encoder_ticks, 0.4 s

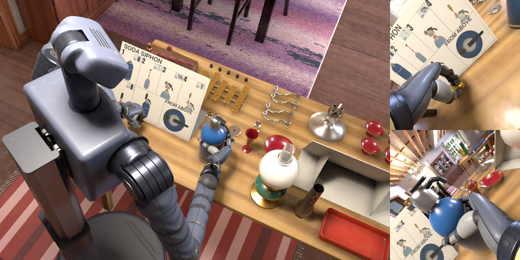R joints 3 26 -38 88 -141 -9 -111, 519 -55 145, 36 92 -14, 93 -36 0, 96, tips 14 -13 122, 21 99 125, 4 99 125, -13 98 122, -27 96 107. L joints 56 54 -122 126 -6 -79 119, 340 228 77, 4 4 -100, -98 -20 -4, 13, tips 15 -32 124, 25 -59 125, 7 -60 125, -10 -41 57, -22 -41 52. Torso joints 828. Base. Camera -195 -606 1392, 43 40 -81, 75 -65 8
2081,2341,1617,3054,449,1951,787,96,14,-13,122,21,99,125,4,99,125,-13,98,122,-27,96,107,2684,2658,662,3479,1977,1148,3401,13,15,-32,124,25,-59,125,7,-60,125,-10,-41,57,-22,-41,52,828,0,0,2048

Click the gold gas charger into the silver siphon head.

2081,2342,1617,3056,448,1951,787,80,16,24,127,21,81,127,4,88,125,-13,94,122,-27,93,108,2730,2706,724,3542,1988,1254,3471,0,18,-47,120,23,-50,123,6,-54,122,-11,-43,55,-22,-42,51,827,0,0,2048
